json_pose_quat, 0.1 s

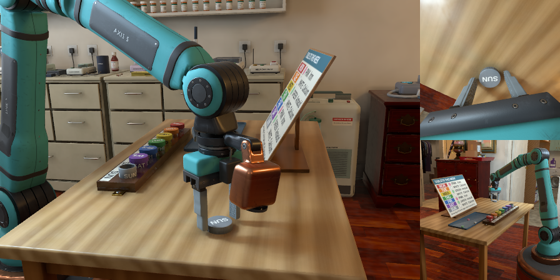R 560 -448 782, 0 0 -100, 87 50 0, 60. Camera 489 -1068 1091, 9 96 -26, 99 -10 -3
{"arm": {"position": [0.560, -0.448, 0.782], "rotation": [0.001, -0.499, -0.866, 0.000], "gripper": 0.060}}

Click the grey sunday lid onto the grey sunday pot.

{"arm": {"position": [0.560, -0.448, 0.775], "rotation": [0.000, -0.499, -0.866, -0.001]}}
